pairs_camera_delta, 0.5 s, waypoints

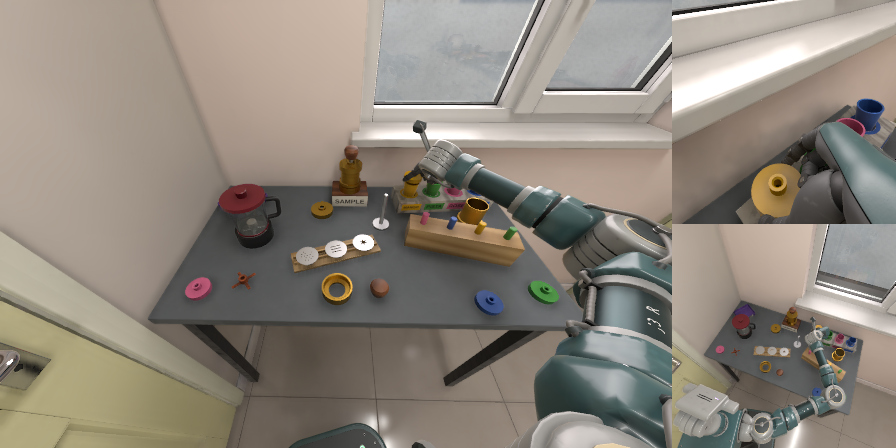R 256 -158 730, -33 19 93, 85 -37 37, 35, tips 15 11 124, 15 80 126, 7 44 69, -10 41 61, -21 40 55. Base. Head -13 44. Camera 518, 0 -72 -70

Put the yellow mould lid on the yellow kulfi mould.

position x=+0 y=+5 z=+5 rotation rx=+0.2 ry=-0.1 rz=+0.1 grip=-15 thumb thumb_x=+0 thumb_y=+5 thumb_z=+0 index index_x=+0 index_y=-5 index_z=+0 middle middle_x=+0 middle_y=+0 middle_z=+2 ring ring_x=+0 ring_y=+0 ring_z=+1 little little_x=+0 little_y=-1 little_z=+2 | base forward=+0 left=+0 turn_left=+0.0
